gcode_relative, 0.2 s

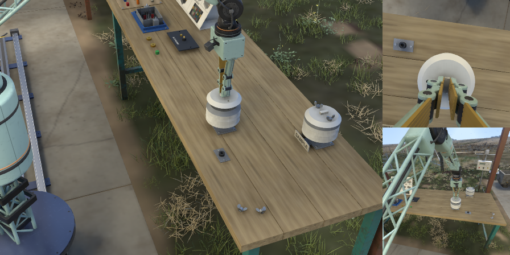R 541 -718 171, 0 -1 -100, 62 78 0, 11. Base. Camera -789 -1374 1201, 66 40 -63, 52 -85 1

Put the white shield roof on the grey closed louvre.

G91 G1 X-0.1 Y0.4 Z-10.1 A0.0 B0.0 C0.0 S0.0
